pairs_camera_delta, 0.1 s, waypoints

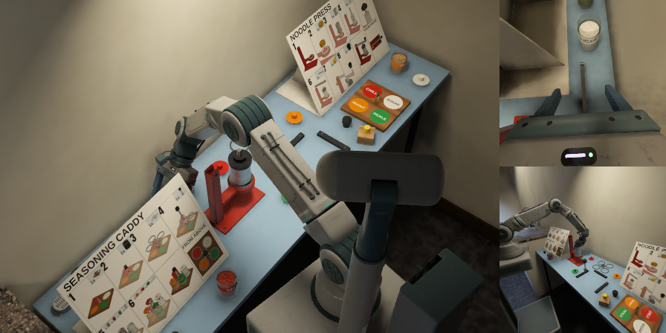R -237 96 1872, -33 87 36, -79 -46 40, 85. Base. Camera 1586, -3 -62 -78

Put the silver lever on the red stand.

position x=+0 y=-1 z=-1 rotation rx=+0.0 ry=+0.5 rz=+0.1 grip=-40 | base forward=+0 left=+0 turn_left=+0.0
